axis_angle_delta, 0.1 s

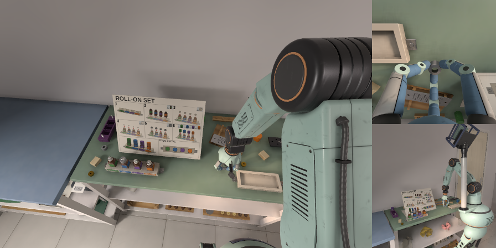R 381 73 840, -1 0 -100, 49 87 0, 22, tips 0 -17 146, 18 10 146, -17 10 146. Base. Camera 44 218 1562, 62 7 -78, 11 -99 0

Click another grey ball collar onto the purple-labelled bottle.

position: 0.0 0.0 0.7; rotation: -0.19 0.98 0.08 0.1; gripper: 0.8; thumb: 0.0 0.6 -0.2; index: -0.7 -0.4 -0.3; middle: 0.7 -0.4 -0.3
base: 0.0 0.0 0.0
